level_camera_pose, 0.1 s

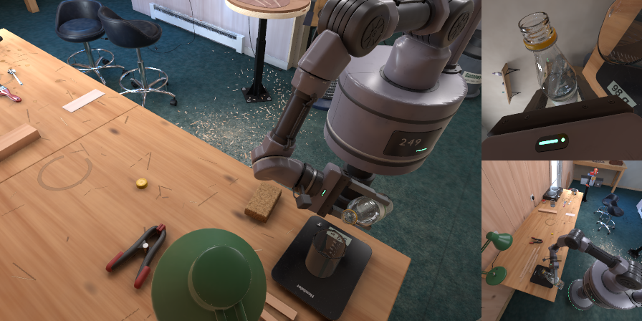R 327 580 430, 91 29 -28, -37 87 -32, 60. Camera 707, 3 70 71, 100 -5 0
R582645358591529472463587468060

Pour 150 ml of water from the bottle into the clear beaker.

R582645358591529472463587468058
